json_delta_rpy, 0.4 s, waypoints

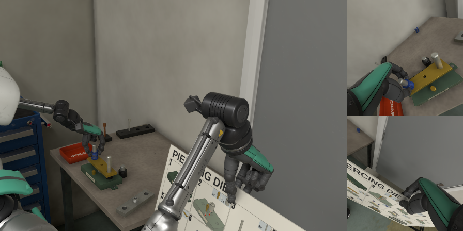R 443 -439 403, -18 -1 -98, 98 2 -18, 0, tips 16 39 124, 25 50 126, 7 51 124, -10 43 56, -22 42 51. L 530 388 82, 4 2 -100, -100 -1 -4, 19, tips 16 -31 124, 24 -65 125, 6 -64 125, -10 -42 56, -22 -42 51. Base. Camera -98 -944 907, 55 73 -42, 81 -58 4

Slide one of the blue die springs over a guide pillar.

{"right": {"position": {"x": -0.1, "y": 0.5, "z": 1.6}, "thumb": {"thumb_x": 8.4, "thumb_y": 36.0, "thumb_z": -20.0}, "index": {"index_x": -8.5, "index_y": -22.1, "index_z": -12.0}, "middle": {"middle_x": -2.8, "middle_y": -13.8, "middle_z": -8.6}, "ring": {"ring_x": -0.4, "ring_y": -0.5, "ring_z": -0.2}, "little": {"little_x": 0.7, "little_y": -0.8, "little_z": 0.7}}, "left": {"position": {"x": 0.2, "y": 0.0, "z": 0.6}, "grip": 0.18, "thumb": {"thumb_x": 0.0, "thumb_y": 1.1, "thumb_z": 0.0}, "index": {"index_x": 0.0, "index_y": -1.1, "index_z": 0.1}, "middle": {"middle_x": 0.0, "middle_y": -1.1, "middle_z": 0.0}, "ring": {"ring_x": -0.5, "ring_y": 0.5, "ring_z": 0.5}, "little": {"little_x": 0.6, "little_y": 0.8, "little_z": 0.7}}, "base": {"forward": 0.1, "left": 0.2, "turn_left": 0.0}}
